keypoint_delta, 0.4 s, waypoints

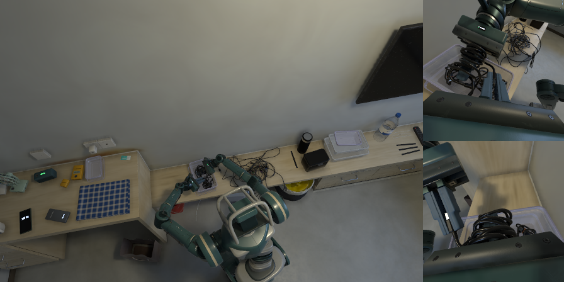R -224 1884 825, -81 50 -31, -36 0 93, 0. L -192 1856 765, 68 54 50, 60 -1 -80, 7. Base. Camera 1998, -6 86 50, 100 7 0

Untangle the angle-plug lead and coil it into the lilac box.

R488505497522536511522536511 L499512502492508502499508492 B500500500
